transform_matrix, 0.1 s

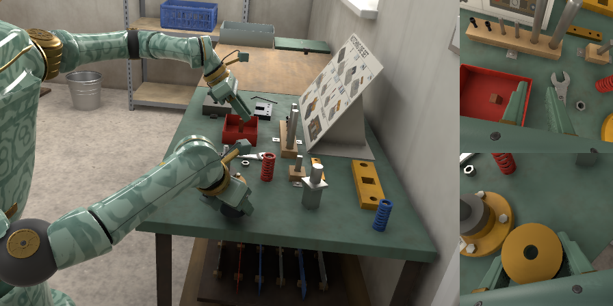R 657 84 24, 29 57 -77, 89 -46 0, 58. L 624 395 101, 63 8 -77, 11 -99 -1, 26. Base. Camera 743 -623 535, -13 87 -48, 98 19 7
right matrix: 0.358 0.886 0.294 0.657 0.682 -0.463 0.566 0.084 0.638 -0.002 -0.770 0.024; gripper: 0.058
left matrix: 0.768 0.115 0.630 0.624 0.083 -0.993 0.080 0.395 0.635 -0.009 -0.773 0.101; gripper: 0.026
base: 0.000 0.000 0.000

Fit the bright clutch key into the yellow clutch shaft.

right matrix: 0.356 0.886 0.297 0.657 0.681 -0.464 0.567 0.083 0.640 0.000 -0.768 0.028; gripper: 0.048
left matrix: 0.767 0.115 0.631 0.660 0.088 -0.993 0.074 0.351 0.636 -0.001 -0.772 0.102
